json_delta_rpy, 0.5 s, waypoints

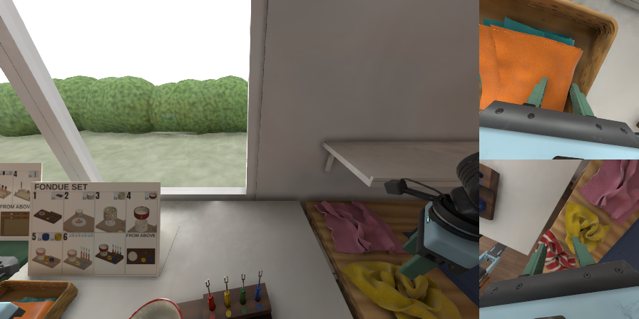R 379 -344 246, 10 0 -100, 71 -70 7, 50. L 319 524 31, -1 -9 -100, -1 -100 9, 45. Base. Head 0 29. Camera 192 0 577, 88 0 -48, 0 -100 0

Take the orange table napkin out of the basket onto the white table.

{"right": {"position": {"x": -0.3, "y": 0.3, "z": 0.2}}, "left": {"position": {"x": 0.0, "y": 0.0, "z": -4.0}, "grip": 0.40}, "base": {"forward": 0.1, "left": -0.1, "turn_left": 0.0}, "head": {"pan": 0.1, "tilt": 0.0}}
